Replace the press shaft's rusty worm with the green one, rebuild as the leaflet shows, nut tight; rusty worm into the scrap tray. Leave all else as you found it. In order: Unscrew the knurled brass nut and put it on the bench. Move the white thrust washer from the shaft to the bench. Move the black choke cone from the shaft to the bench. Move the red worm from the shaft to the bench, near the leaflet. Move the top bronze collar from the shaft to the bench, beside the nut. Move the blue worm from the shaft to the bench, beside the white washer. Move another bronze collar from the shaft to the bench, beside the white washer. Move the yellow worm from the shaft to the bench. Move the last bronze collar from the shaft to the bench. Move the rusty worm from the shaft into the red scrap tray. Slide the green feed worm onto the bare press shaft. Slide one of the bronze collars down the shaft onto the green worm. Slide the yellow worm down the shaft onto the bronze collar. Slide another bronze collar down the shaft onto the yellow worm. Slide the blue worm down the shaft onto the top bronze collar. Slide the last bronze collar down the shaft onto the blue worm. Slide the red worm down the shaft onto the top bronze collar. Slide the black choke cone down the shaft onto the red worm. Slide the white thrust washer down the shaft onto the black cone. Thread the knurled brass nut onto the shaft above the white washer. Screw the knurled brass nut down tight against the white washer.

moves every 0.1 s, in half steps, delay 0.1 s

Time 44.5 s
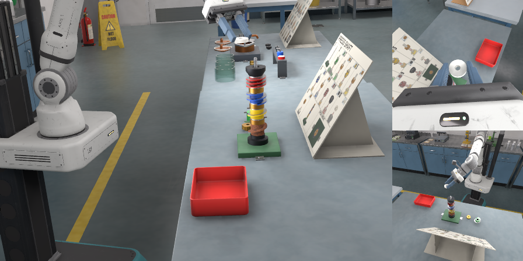C519 R524567622536565433412500453039e413506674

R421552437
R427562442500502500500
R434574448
R441582453
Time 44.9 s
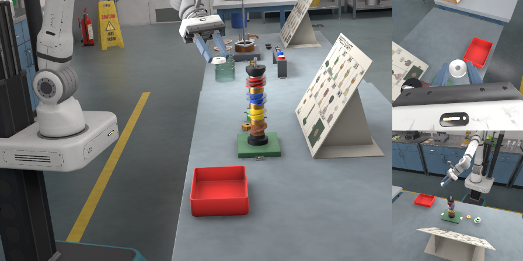C519 R508577608536564432411501454039e404504672

R451590459500502502500
R461598467
R470606476
R478610484500502500500
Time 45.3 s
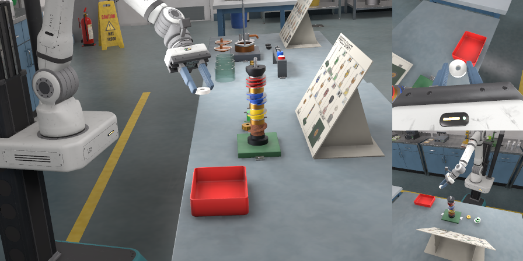C519 R499593600535564432411500455039e406504668

R486610491
R493610497
R498612498
R500612500
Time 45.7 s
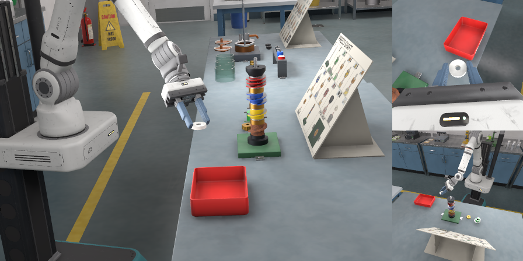C519 R495618597534564431410500456039e419509662

R500604500
R500586502
R500566502
R500546500
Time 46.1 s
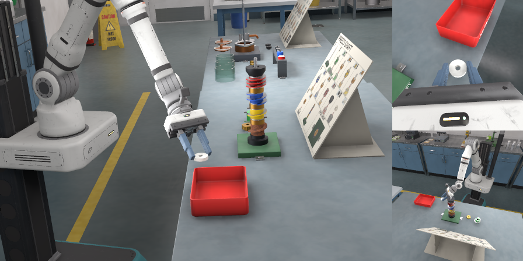C519 R495638597534564431410500456039e434519655

R498528500
hold
hold
hold
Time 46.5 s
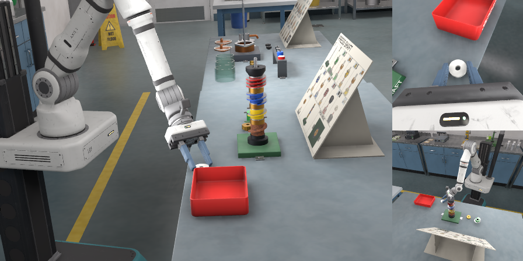C519 R495646597535564431410500455039e439523652

R500500500500500500500
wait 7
R500500500500500500535
hold
hold
hold
hold
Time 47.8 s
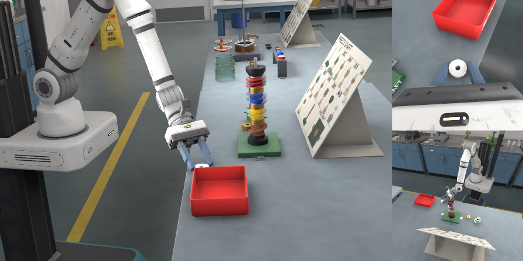C519 R495646597535564431410500455049e439523653

hold
hold
hold
hold
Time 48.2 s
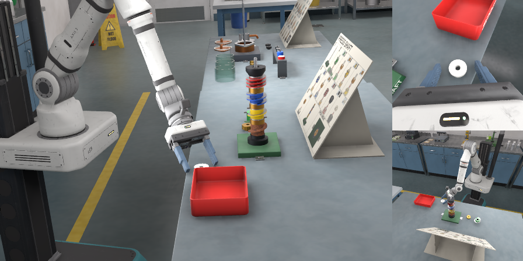C519 R495646597535564431410500455074e439523652

R500482502
R501456504502500502500
R508430517
R522416536
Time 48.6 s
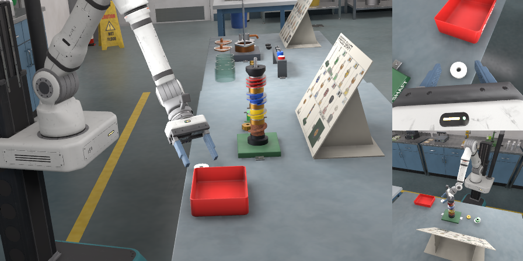C519 R495640598534564432410500456074e436521654

R534416556500498500500
R539422568
R541428571500498500500
R544430573
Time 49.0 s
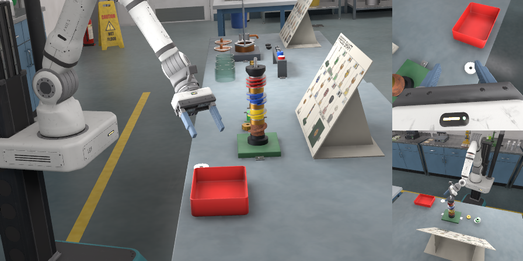C519 R500625608535564432411500455074e426513664

R544430573500498500500
R544430573
R544428575500498500500
R544428575
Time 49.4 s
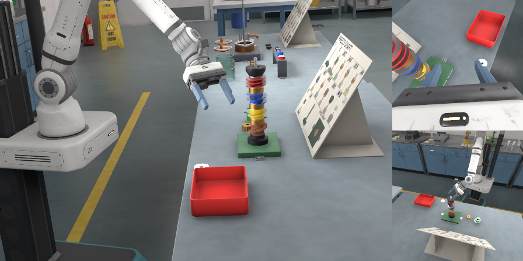C519 R509611623535565432411500454074e421509672

R542430573500498498500
R544430573
R550430565500498500500
R560434553500498500500
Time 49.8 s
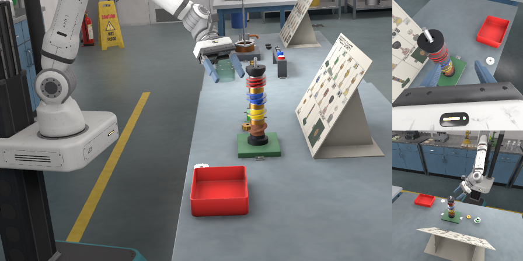C519 R519594640536564432412500453074e418508678

R564458513
R562488465
R554512434
R541520432
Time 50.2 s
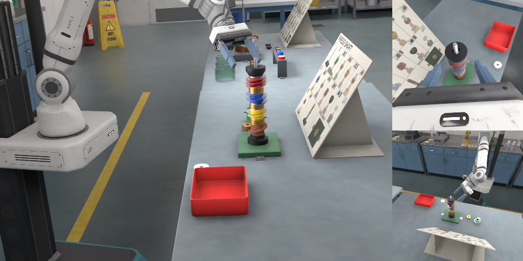C519 R532588640536565433412500452074e424510679

R525514452
hold
hold
hold
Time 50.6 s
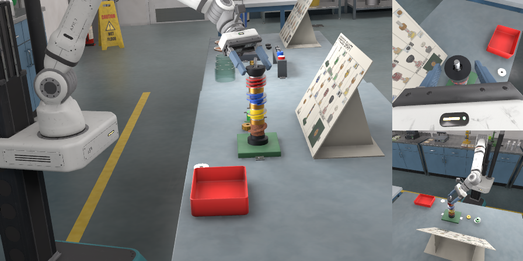C519 R536590632536565433412500452074e430513676

R500500500500498500469
hold
hold
hold
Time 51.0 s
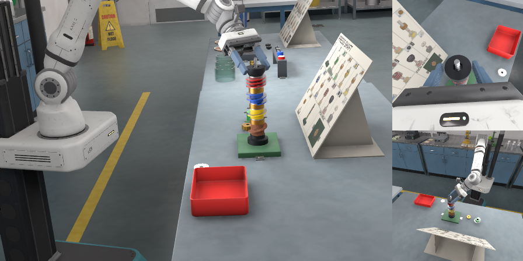C519 R536590632537564433413500452064e430513676

hold
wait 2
R500480500
R500450500
R500414500
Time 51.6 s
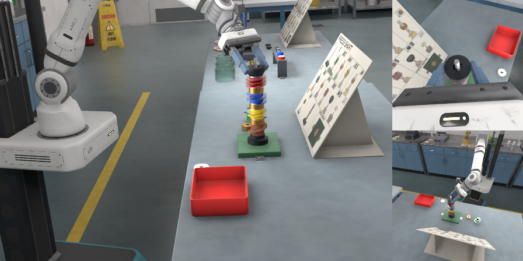C519 R536590632537565433413500452056e429513676

R498392500
R496400521
R493424553
R489462584
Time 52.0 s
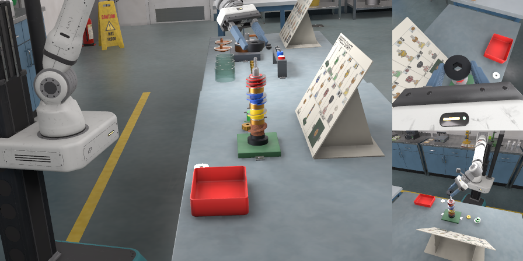C519 R536571633537565434413500452056e423510676

R486498601
R486518607
R486524611
R486524611
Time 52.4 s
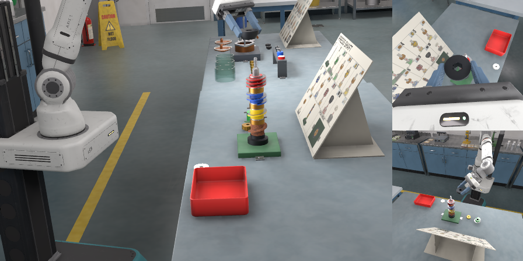C519 R533568653537564433413500452056e421509682

R484526610
R484526610
R486528609
R488534607
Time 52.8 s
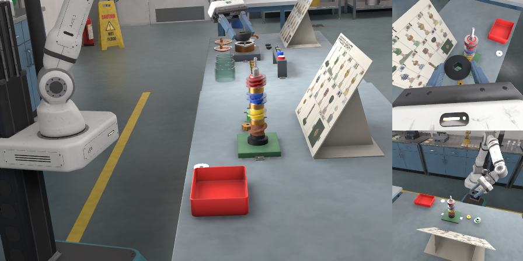C519 R530573675537564433413500452056e422510690

R487542603
R485554597
R488566588
R490580578
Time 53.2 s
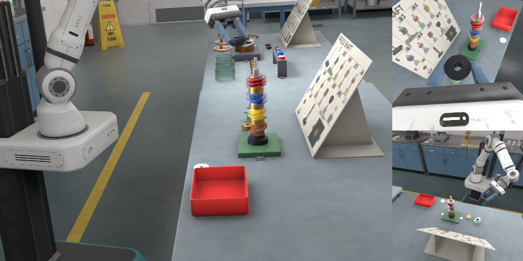C519 R527582697537564433412500452056e425513698

R491588565
R492596551
R496602538
R497608525
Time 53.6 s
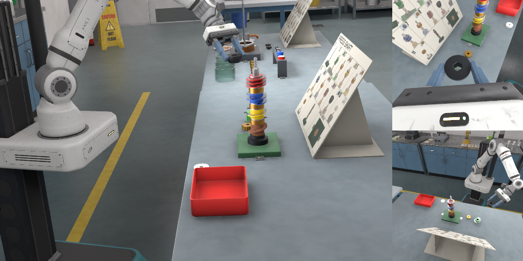C519 R525600711537564433412500452056e432519707

R497610515
R497610507
R498610502
R498602500
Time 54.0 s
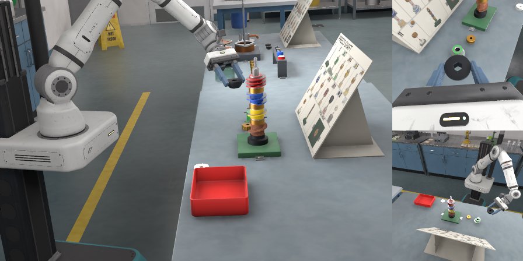C519 R525623714537564433412500452056e440528714

R500586500
R498562500
R500544500
R498524500
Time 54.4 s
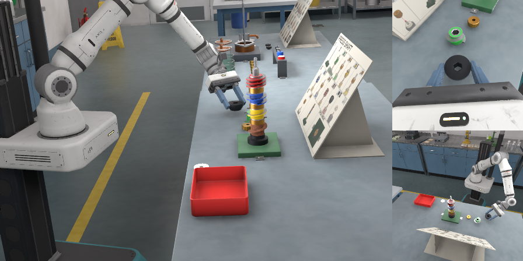C519 R525642714537564433413500452056e448537718

hold
hold
R500502500500502502519
hold
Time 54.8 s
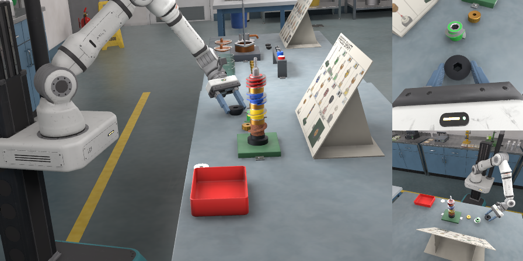C519 R524645714537564433413500452056e449538719

R500502500500500500500
hold
hold
R500482498
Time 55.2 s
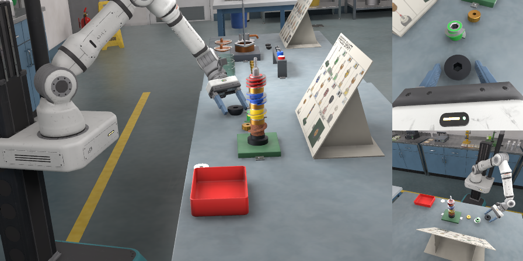C519 R525645714537564433412500452075e449539719

R499454496
R499430478
R500420453
R503426428
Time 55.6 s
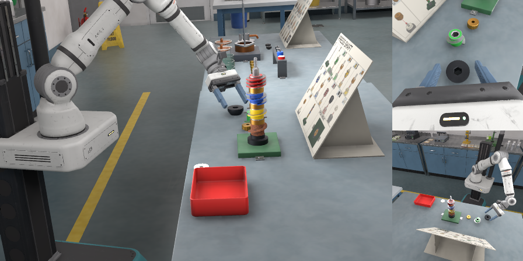C519 R524637713537564433412500452075e446534717

R503434416
R503442407
R503444405
R503444405
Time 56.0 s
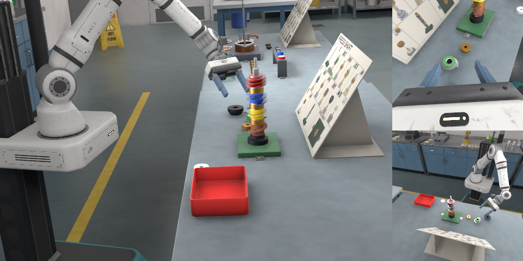C519 R525623696537564433412500452075e440524705

R503444407
R503444407
R503444407
R503444407
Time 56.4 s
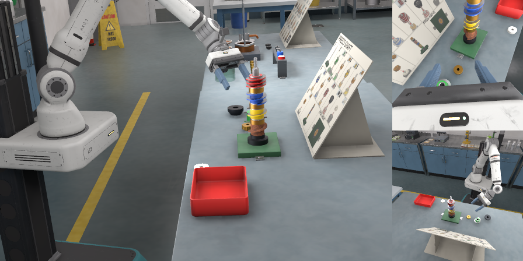C519 R526613679537565433412500452075e434517694

R503444407
R505446407
R511452404
R518470402
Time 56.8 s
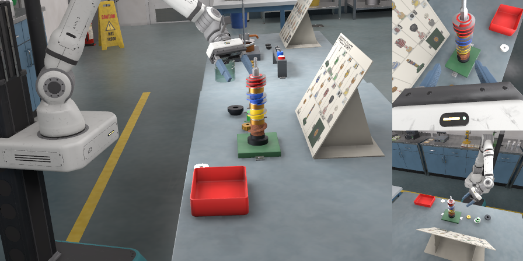C519 R527602660537565433412500452075e428512685

R531492404
R535508415
R534516430
R523514454
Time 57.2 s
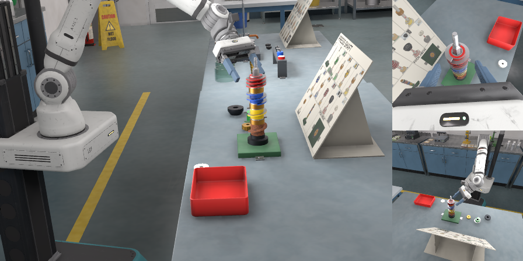C519 R532597640537565433412500452075e430513678

R510508480
hold
hold
R500498500500500500468
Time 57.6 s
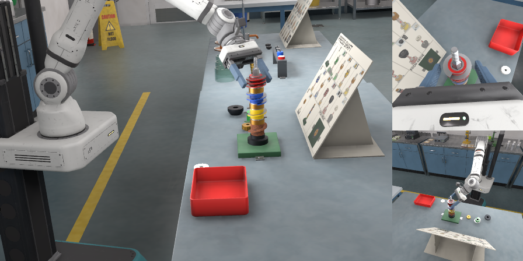C519 R536600632537565433412500452075e433515675

hold
hold
hold
hold
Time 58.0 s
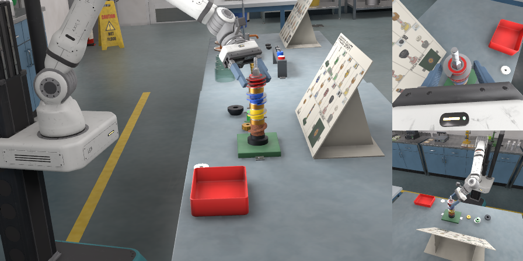C519 R536599632537565433412500452065e433515675

hold
hold
R500480500
R500450500
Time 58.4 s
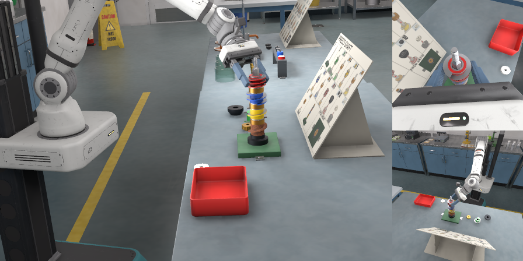C519 R536599632537565433412500452055e433515675

R500414500
R500392500
R500384502
R498382502
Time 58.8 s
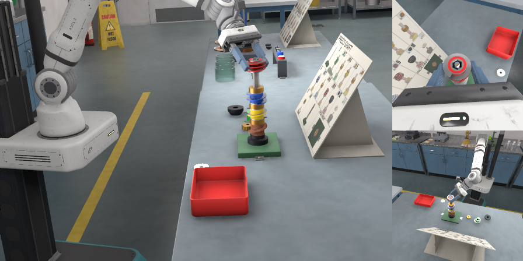C519 R536585632537565433412500452055e428512676

R505402525498500498500
R514436558
R525474589
R527504603
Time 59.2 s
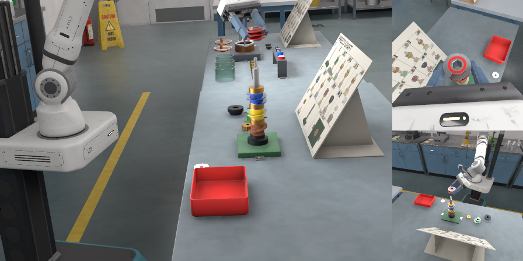C519 R537566638537565433412500452055e424510678

R526520605
R526524607
R528522606
R528524606
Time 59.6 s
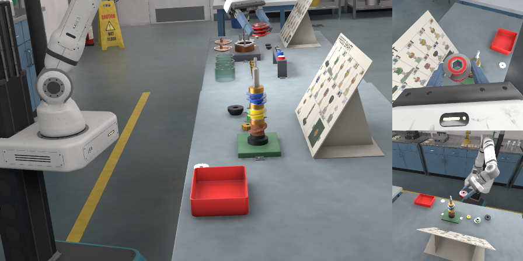C519 R543569659537564433412500452055e430513685

R528526606
R526528607
R526536603
R525546599
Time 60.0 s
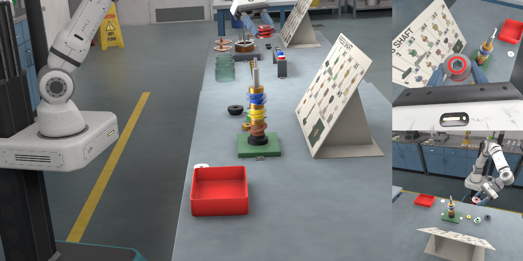C519 R548574681537564433412500452055e438520694

R523558591
R521570583
R519582572
R515592560
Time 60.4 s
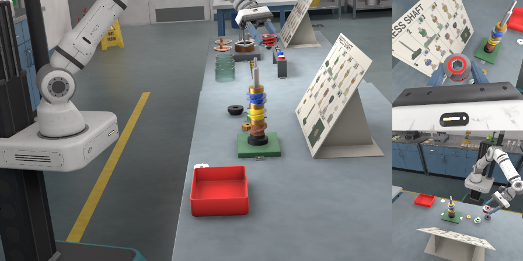C519 R553586701537564433412500452055e447529705

R511600545
R507604531
R504608520
R500610512
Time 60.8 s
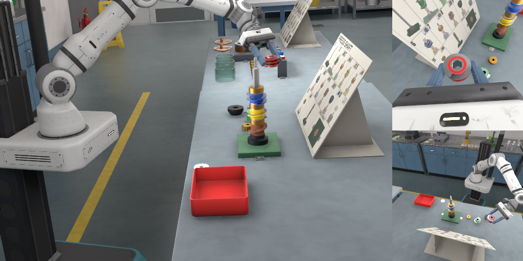C519 R555604710537564433412500452055e454540711

R501610504
R500610500
R498602500
R498586500
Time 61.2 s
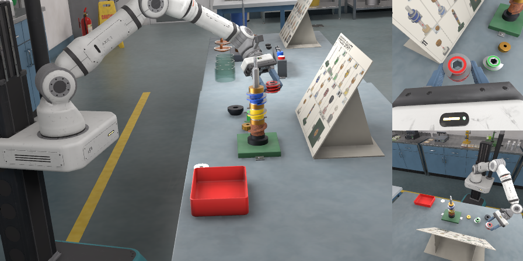C519 R556627712537564433412500452055e460549715

R498562500
R500544500
R500524500
hold
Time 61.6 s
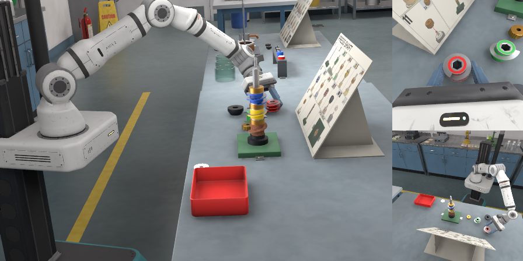C519 R556645712537564433412500452055e463557717

hold
R500498500
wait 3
R500500500500500500515
hold
hold
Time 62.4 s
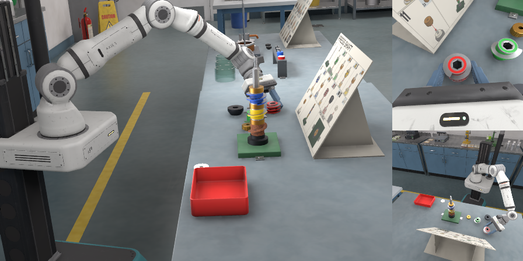C519 R556645712537564433412500452055e464557717

hold
hold
hold
R500496500
R498472500
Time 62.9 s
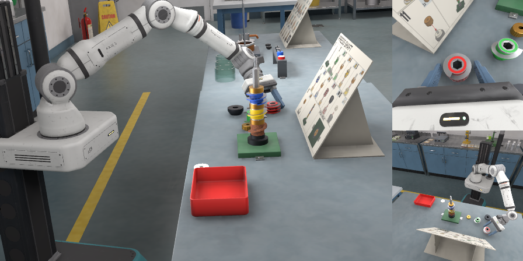C519 R556645712537564433412500452070e464557717

R498442498
R494410493
R492396483
R482398463
